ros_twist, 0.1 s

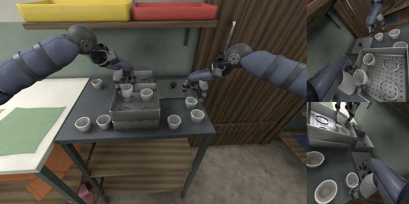R 603 -172 62, 0 0 -100, 67 75 0, 41, tips 15 8 124, 15 85 126, 6 44 74, -10 40 66, -22 39 60. L 582 105 118, 0 0 -100, -75 66 0, 27, tips 14 -17 124, 15 -73 126, 6 -45 64, -10 -42 57, -22 -41 52. Base. Head 0 40. Camera 136 0 417, 77 0 -64, 0 -100 0

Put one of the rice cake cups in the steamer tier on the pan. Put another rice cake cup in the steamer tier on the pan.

right_twist: {linear: {x: -0.004, y: -0.001, z: -0.037}, angular: {x: 0.00, y: 0.00, z: 0.00}}
right_gripper: {position: 0.041}
right_thumb: {thumb_x: 0.000, thumb_y: 0.000, thumb_z: 0.000}
right_index: {index_x: 0.000, index_y: 0.000, index_z: 0.000}
right_middle: {middle_x: 0.000, middle_y: 0.000, middle_z: 0.000}
right_ring: {ring_x: 0.000, ring_y: 0.000, ring_z: 0.000}
right_little: {little_x: 0.000, little_y: 0.000, little_z: 0.000}
left_twist: {linear: {x: 0.001, y: 0.000, z: -0.033}, angular: {x: 0.00, y: 0.00, z: 0.00}}
left_gripper: {position: 0.012}
left_thumb: {thumb_x: 0.000, thumb_y: 0.000, thumb_z: 0.000}
left_index: {index_x: 0.000, index_y: 0.000, index_z: 0.000}
left_middle: {middle_x: 0.000, middle_y: 0.000, middle_z: 0.000}
left_ring: {ring_x: 0.000, ring_y: 0.000, ring_z: 0.000}
left_little: {little_x: 0.000, little_y: 0.000, little_z: 0.000}
cmd_vel: {linear: {x: 0.000, y: 0.000}, angular: {z: 0.00}}
head: {pan: 0.00, tilt: 0.00}
